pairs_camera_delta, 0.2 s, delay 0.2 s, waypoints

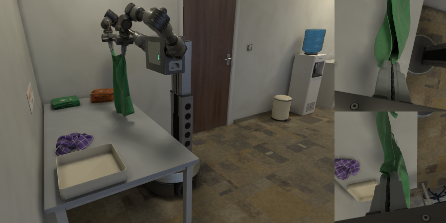R -425 -474 1719, 21 98 -1, 88 -19 44, 3. L -291 -388 1489, -18 73 66, 88 -19 44, 2. Base. Camera 1454, -2 -93 -36

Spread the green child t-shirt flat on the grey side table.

R: position x=+0 y=+0 z=+0 rotation rx=-0.2 ry=-0.3 rz=+0.0 grip=-3 | L: position x=+0 y=+0 z=+0 rotation rx=+0.4 ry=+0.0 rz=+0.5 grip=+1 | base forward=+0 left=+0 turn_left=-5.4
